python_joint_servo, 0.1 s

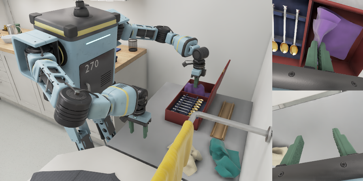R joints 91 28 -107 110 74 -73 -4, 366 -92 93, 1 0 -100, -100 0 -1, 60. L joints 75 61 -77 84 80 -81 23, 473 435 118, -1 0 -100, 1 100 0, 4. Torso joints 511. Base. Camera 747 -718 750, -45 73 -50, 86 51 -2
right.servo_j([1.581, 0.484, -1.872, 1.921, 1.300, -1.270, -0.070])
right.gripper.move(0.060)
left.servo_j([1.311, 1.056, -1.346, 1.470, 1.390, -1.418, 0.399])
left.gripper.move(0.004)
torso.move(0.511)
base.move(0.000, 0.000, 0.000)

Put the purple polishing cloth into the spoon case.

left.servo_j([1.311, 1.036, -1.344, 1.421, 1.389, -1.415, 0.371])
left.gripper.move(0.000)
